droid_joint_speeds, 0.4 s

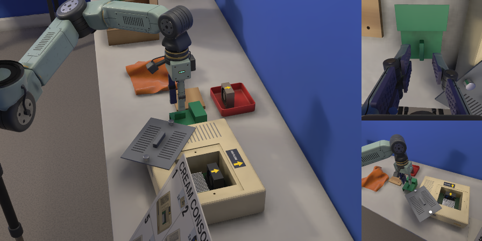R joints -57 104 75 106 72 99 126, 685 13 882, 0 0 -100, 3 -100 0, 31. Torso joints 542. Camera 436 -1158 1706, 17 78 -60, 97 -24 -4

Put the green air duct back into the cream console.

[-0.02, -0.09, 0.10, 0.09, 0.10, -0.09, -0.03, 0.74, 0.000]
